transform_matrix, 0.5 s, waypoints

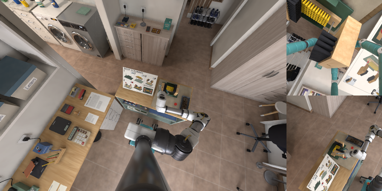R 533 -29 199, 74 6 -67, -8 100 0, 66, tips 0 -46 200, 31 19 200, -31 19 200. Base. Camera 28 12 1185, 34 13 -93, 34 -94 0
matrix: -0.670 -0.080 0.738 0.533 -0.055 0.997 0.059 -0.029 -0.740 -0.001 -0.672 0.199; gripper: 0.066; thumb: 0.000 -0.046 0.200; index: 0.031 0.019 0.200; middle: -0.031 0.019 0.200
base: 0.000 0.000 0.000

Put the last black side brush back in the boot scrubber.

matrix: -0.670 -0.007 0.743 0.641 -0.002 1.000 0.008 -0.044 -0.743 0.003 -0.670 0.184; gripper: 0.051; thumb: 0.000 -0.017 0.196; index: 0.021 -0.001 0.196; middle: -0.020 -0.005 0.195
